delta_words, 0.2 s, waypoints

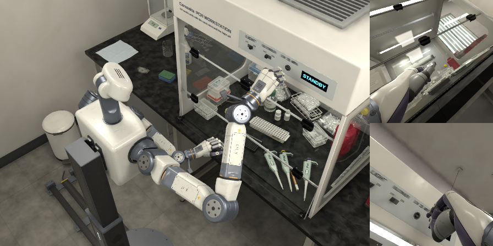R 296 925 1124, 72 31 62, 23 -95 21, 0, tips 21 44 80, 18 48 125, 6 43 74, -10 40 66, -22 38 59. L 116 1650 1377, 80 56 23, -54 83 -14, 0, tips 65 -96 80, 23 -80 104, 5 -84 111, -12 -75 106, -31 -68 91. Camera 2587, -3 72 70, 100 4 0

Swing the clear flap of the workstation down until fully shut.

R right 2 down 1 away 2 tipaway 0t500500500i500500500m500500500r500500500l500500500 L right 19 up 2 away 16 tipnear 1i500500500m500499500r498493502l500500500
